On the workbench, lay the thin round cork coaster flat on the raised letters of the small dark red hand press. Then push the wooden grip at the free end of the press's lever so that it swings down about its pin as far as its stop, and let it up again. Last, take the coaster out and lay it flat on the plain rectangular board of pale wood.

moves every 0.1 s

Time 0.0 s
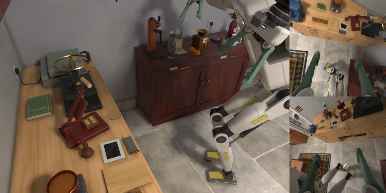C536 R562582542468573439444537574124e592552656 L567579392459590515464469588124e661535353

hold
L496502502500502501500e500498501
L489504505499506502500e500494502
L480507509498510504500e497490503
L472509512498513506500e491493499
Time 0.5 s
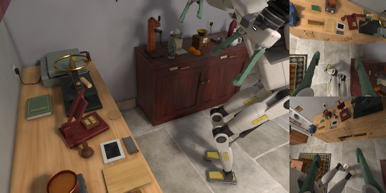C536 R562582542468573440444537574124e592552656 L561581395457589517475470592124e660533354

L466512515498515508500e480502492
L461513516498516509500
L458514518499517510500
L456514520499516511500
L454515522500515513500
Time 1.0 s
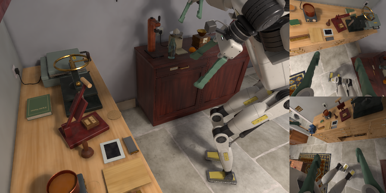C536 R561582542468573440444537574124e592552656 L539588404450582529508471595124e644537347

L452516523500514514500
L450516522500512514500
L450517521501510514500
L450518521501508515500
L450519521501505516500
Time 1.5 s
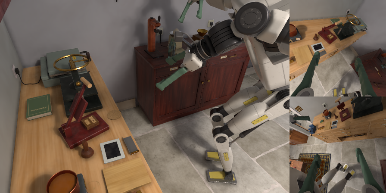C536 R561582542468573440444537574124e592552656 L513598416438567541533476591124e624549342

L450520520501503515500
L451522519501501515500
L452524517501499515500
L453526516502497514500
L454528516502494513500
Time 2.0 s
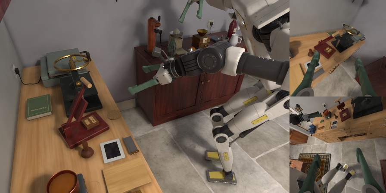C536 R562582542468573440444537574124e592552656 L488611426424549542538482591124e606563342

L455530516502492512460
L457533515502490510460
L459536514502488508460
L461538515502485506460e461549524
L464540516502484504463
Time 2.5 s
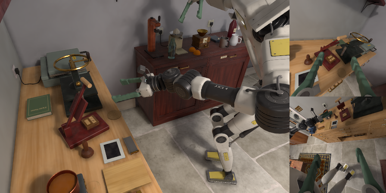C536 R562582542468573440444537574124e592552656 L466629434410536526521484596088e586586351

L467541517501483502500
L471545517500481499500
L474544517499481497500
L478544518498481495500
L482541518498482493500
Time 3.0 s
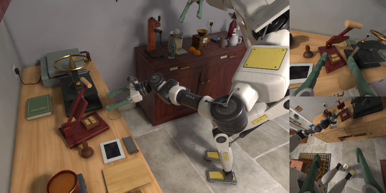C536 R561582542468573440444537574124e592552656 L452652442409541496488485598072e568611374

L486539520497483491500
L488538521496484490500
L489538524496486489500
L491535525496489490500
L492529524496492493500
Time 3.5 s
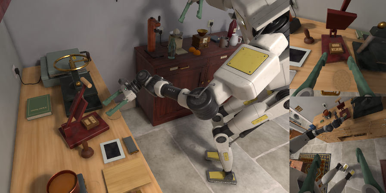C536 R561582542468573440444537574124e592552656 L446672454421555471463496593072e555623403

L494522520497496495500
L496514515499498497500
L498509509500499498500
L499506505
L499503503
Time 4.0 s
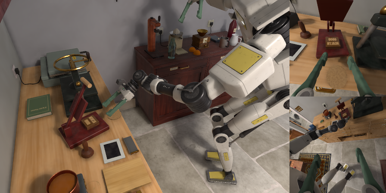C536 R561582542468573440444537574124e592552656 L444678460425557467460499592072e551625416

hold
hold
L500501500
L500509503
L501517506
L501520507
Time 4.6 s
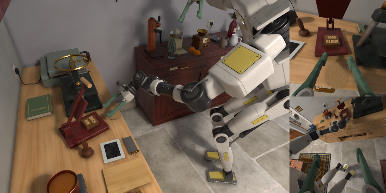C536 R562582542468573440444537574124e592552656 L444682461425557468460499592072e551626418

L501519506
L500517504
L501514502
L500511501
L500510500
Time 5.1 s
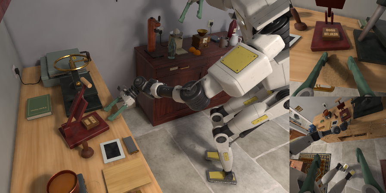C536 R562582542468573440444537574124e592552656 L444690463425557467460499592073e552628422

L500508500
L500508500500500499500
hold
hold
L506505502
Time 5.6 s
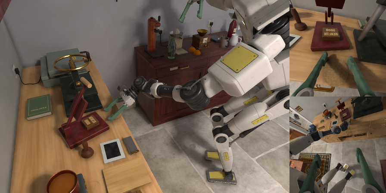C536 R562582542468573439444537574124e592552656 L444690463425557467460500592072e552628423

L513503505
L520503508
L524503510
L522503509
L517503507
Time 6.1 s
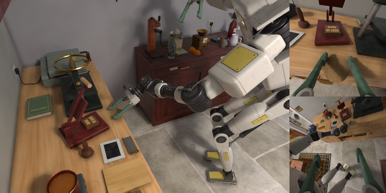C536 R562582542468573439444537574124e592552656 L452690466424557467460500592072e553628420

L510503504
hold
hold
hold
hold
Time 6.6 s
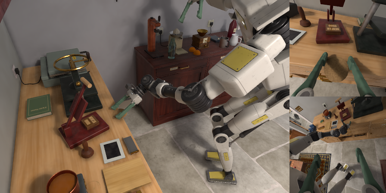C536 R562582542468573439444537574124e592552656 L454690467425557467460500592072e553628419

L502503501500500499525
hold
hold
hold
hold
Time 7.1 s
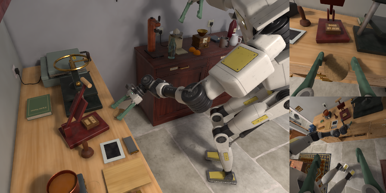C536 R562582542468573440444537574124e592552656 L455690467425557467460500592097e553628419

L500502500
L501502500
L506500503
L513499505
L516499506500500500500
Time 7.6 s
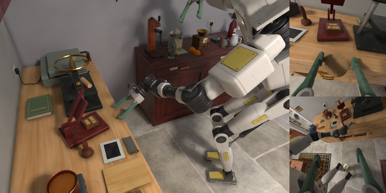C536 R561582542468573439444537574124e592552656 L458690469425557467460500592097e553628419

L515500506
L510503504
L506505502
L502504501
hold
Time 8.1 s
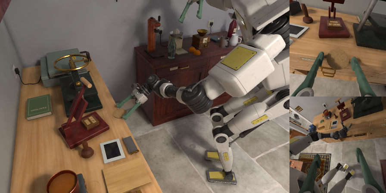C536 R561582542468573439444537574124e592552656 L462691470425557467460500592097e553628418

hold
L500500500500500500477
hold
hold
hold
hold
